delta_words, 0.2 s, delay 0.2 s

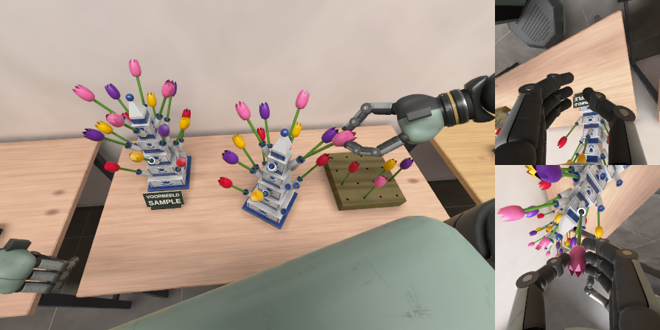R 229 352 316, -75 64 17, 20 47 -86, 21, tips 0 -20 144, 23 16 146, 0 18 147, -23 16 146. L -441 557 91, 20 96 17, -89 11 45, 14, tips 0 16 145, 23 -15 146, 0 -15 147, -23 -15 147. Base. Head -19 55. Camera 832, 0 82 57, 100 0 0

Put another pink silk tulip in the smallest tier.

R left 4 down 7 away 1 tipaway 0 close 14t500504499i500499500m500497499r500498499 L right 0 open 1t500500500i500500500m500499500r500500500 B500500500
